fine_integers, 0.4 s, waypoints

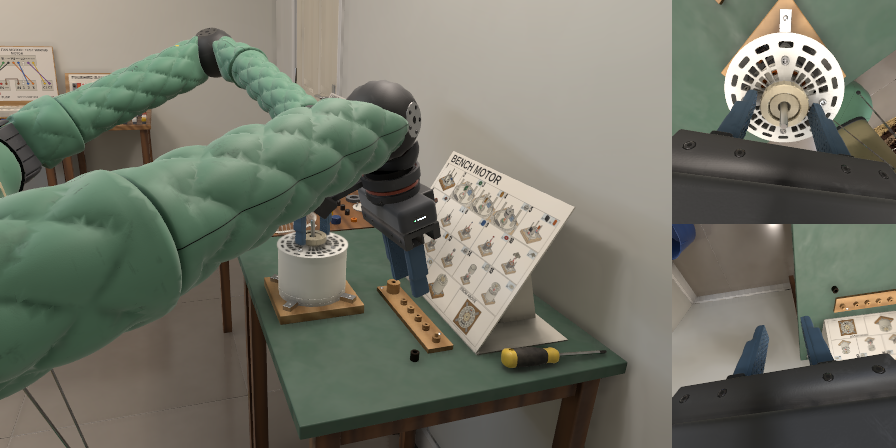R 745 -372 239, 26 5 -96, -18 98 1, 40. L 694 23 147, 0 0 -100, -79 -62 0, 62. Camera 511 -947 540, 21 91 -35, 98 -22 3
74465,-37246,23940,-2559,28642,436,3959,69367,2346,14744,-28253,13721,25,6195

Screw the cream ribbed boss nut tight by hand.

74475,-37242,23970,-2559,28642,425,3959,69381,2463,14716,-31394,-95,53,6194
